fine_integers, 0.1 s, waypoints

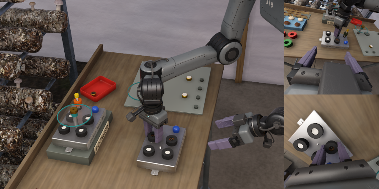R 429 -163 60, 0 0 -100, 42 -91 0, 39. L 277 12 162, 66 -56 -50, -64 -77 0, 94. Base. Camera 798 893 1111, -24 -75 -61, -94 33 -5
42888,-16319,5972,30663,6732,-33,3870,27736,1151,16166,23119,-8393,13332,9400,0,0,0

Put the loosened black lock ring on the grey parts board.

42966,-16373,5867,27121,15808,-20,38,27693,1101,16247,23116,-8391,13331,9400,22,-19,8
